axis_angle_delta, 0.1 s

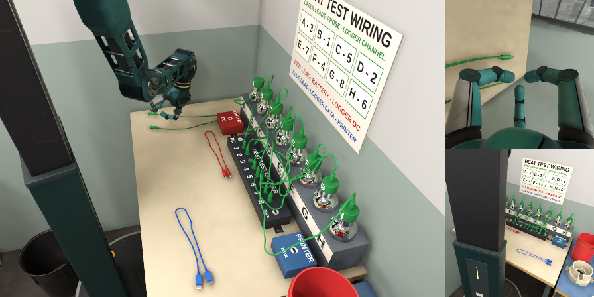R 263 272 84, -56 43 -71, -41 60 68, 20, tips 0 -18 136, 16 9 136, -16 9 137. Base. Camera -55 -745 797, 39 65 -65, 86 -51 1

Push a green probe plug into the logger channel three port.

position: 0.9 0.0 -0.2; rotation: -0.47 0.25 -0.85 18.9; gripper: 2.0; thumb: 0.0 0.0 0.0; index: 0.0 0.0 0.0; middle: 0.0 0.1 -0.1
base: 0.0 0.0 0.0
